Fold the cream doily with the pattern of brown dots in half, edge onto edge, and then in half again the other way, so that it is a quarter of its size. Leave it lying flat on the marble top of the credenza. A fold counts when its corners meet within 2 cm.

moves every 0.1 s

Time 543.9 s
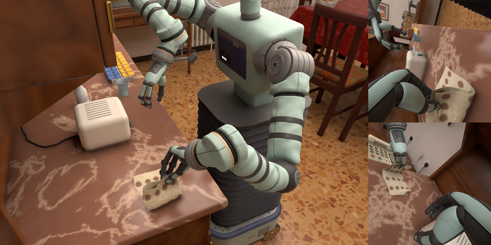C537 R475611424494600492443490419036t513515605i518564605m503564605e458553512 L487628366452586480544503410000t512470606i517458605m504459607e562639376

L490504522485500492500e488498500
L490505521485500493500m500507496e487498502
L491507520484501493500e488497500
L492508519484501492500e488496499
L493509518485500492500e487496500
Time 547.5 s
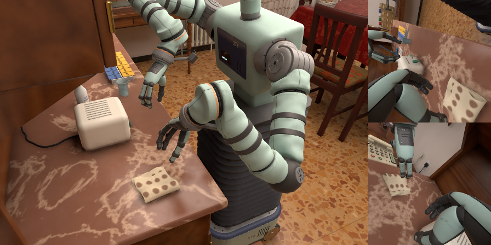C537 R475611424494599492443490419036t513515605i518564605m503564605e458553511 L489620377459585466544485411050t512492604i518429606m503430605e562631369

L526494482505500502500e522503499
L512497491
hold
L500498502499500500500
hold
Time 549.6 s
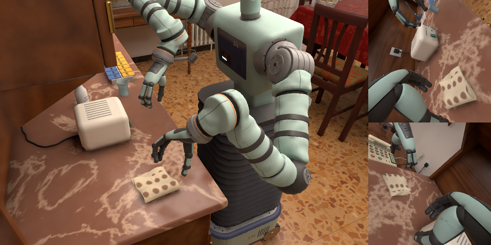C537 R475611424494599492443490419036t513515605i518564605m503564605e458553512 L489621368477593471583503445064t512499604i518423606m503423605e565633371

L495501498506483499500
L495502498506483500500
L496502498506483500500
L496503498506483499500e496502502
L496503498506483499500e495502502
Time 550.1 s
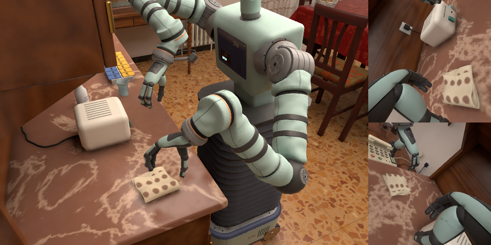C537 R475611424494599492443490419036t513515605i518564605m503564605e458553512 L487623366487596477597507475064t512499604i518423606m503423605e564634371

L496503499506483499500e496502502
L497504499506483499500
L498505499506483499500
L498505499506483499500
L498505499506483500500e496502502
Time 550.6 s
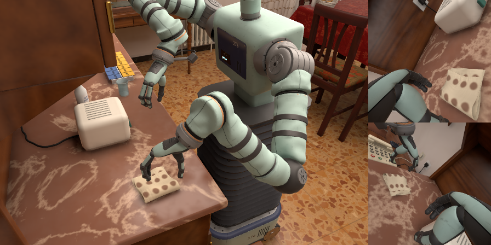C537 R475611424494599492443490419036t513515605i518564605m503564605e458553512 L485626365496599486599506509064t512499604i518423606m503423605e563634371

L498506500507483500500e496503503
L499506500507483499500e497502502
L499506500506483499500
L500507500506483499500
L500509500506485499500
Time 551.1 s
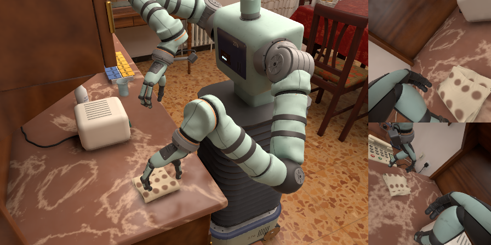C537 R475611424494599492443490419036t513515605i518564605m503564605e458553512 L485631365500600498592501540064t512499604i518423606m503423605e563634372

L500514501503491499500
L500517502501497500500
L500515504e501513512
L499510506
L498507506
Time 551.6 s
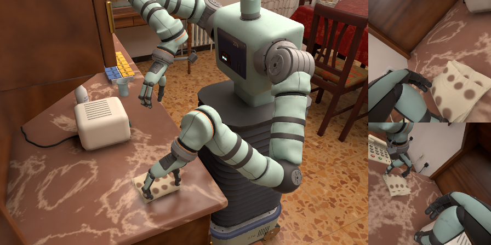C537 R475611424494599492443490419036t513515605i518564605m503564605e458553512 L484640366500600500589500545064t512499604i518423606m503423605e564639376

L498505506
L499503505
L500501503
hold
L500497502
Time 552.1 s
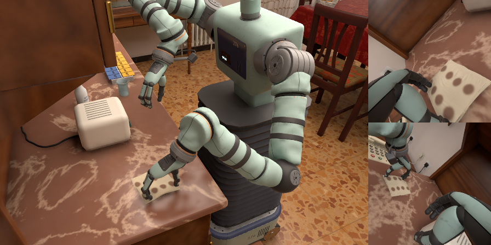C537 R475611424494599492443490419036t513515605i518564605m503564605e458553511 L483641367500600500589500545064t512499604i518422606m503423605e564641378

L500485503
L499475504
L499481503
L500492502
hold
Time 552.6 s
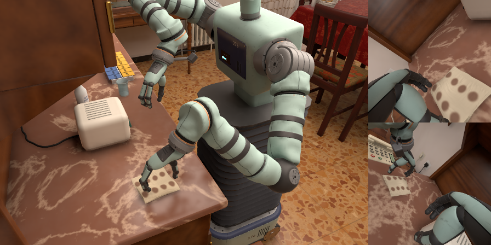C537 R475611424494599492443490419036t513515605i518564605m503564605e458553512 L483635368500600500589500545064t512499604i518422606m503423605e561637374

hold
hold
hold
L500497502
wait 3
L516483499499500503500
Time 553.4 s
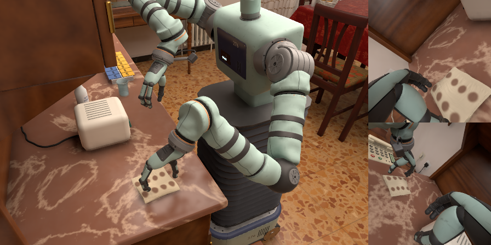C537 R475611424494599492443490419036t513515605i518564605m503564605e458553512 L483634368499600500589500545064t512499604i518422606m503423605e561636374

L531468497497500505500e521491489
L538462495497500506500e525486486
L535464496497500505500e525484486
L521477499
L507491500
